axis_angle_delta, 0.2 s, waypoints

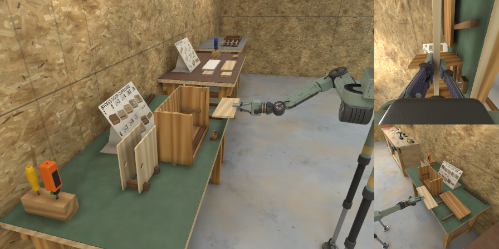R 807 -131 131, 98 19 -5, -7 6 -100, 12. Base. Camera 391 1267 731, 42 -79 -45, -89 -46 -2

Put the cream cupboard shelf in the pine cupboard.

position: -2.0 16.0 3.4; rotation: -0.83 -0.27 0.49 1.0; gripper: 0.0
base: 0.0 0.0 0.0
